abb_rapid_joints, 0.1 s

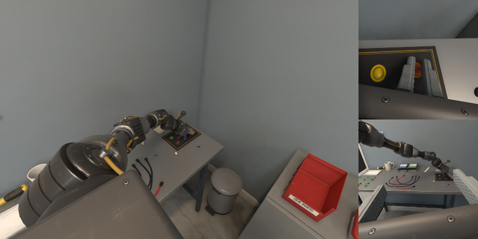R joints 57 44 -40 105 -52 43 -125, 482 -114 412, -20 98 -7, 97 21 15, 110. L joints 37 50 -34 39 -36 13 -140, 644 609 22, 76 -18 -63, -23 -97 0, 12. Torso joints 851. Camera 105 67 710, 50 61 -61, 78 -63 0
T_ROB_R: MoveAbsJ [56.7,44.0,-39.6,105.1,-52.0,42.6,-124.9], vmax, fine, tool0;
T_ROB_R: g_MoveTo 110.0;
T_ROB_L: MoveAbsJ [37.0,49.8,-34.4,38.8,-35.9,12.6,-139.5], vmax, fine, tool0;
T_ROB_L: g_MoveTo 12.3;
Set_torso [851.1];

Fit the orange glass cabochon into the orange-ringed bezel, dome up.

T_ROB_L: MoveAbsJ [37.1,49.7,-34.7,38.2,-35.7,12.9,-139.8], vmax, fine, tool0;
T_ROB_L: g_MoveTo 11.0;
